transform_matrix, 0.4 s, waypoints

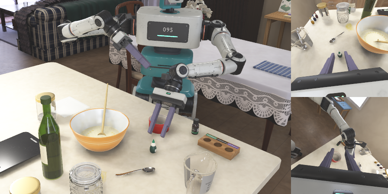R 485 -60 259, 22 75 -62, 94 0 33, 46. L 702 12 74, 66 -24 -71, -34 -94 0, 41. Base. Camera 1796 82 749, -89 -10 -44, -13 99 4
right matrix: -0.248 0.944 0.218 0.485 0.662 0.000 0.750 -0.060 0.708 0.330 -0.625 0.259; gripper: 0.046
left matrix: 0.671 -0.335 0.662 0.702 -0.237 -0.942 -0.237 0.012 0.703 0.002 -0.711 0.074; gripper: 0.041
base: 0.000 0.000 0.000

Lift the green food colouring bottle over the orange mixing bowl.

right matrix: -0.248 0.944 0.218 0.485 0.661 0.000 0.750 -0.060 0.708 0.330 -0.624 0.259
left matrix: 0.669 -0.335 0.664 0.729 -0.236 -0.942 -0.238 0.003 0.705 0.003 -0.709 0.046; gripper: 0.032
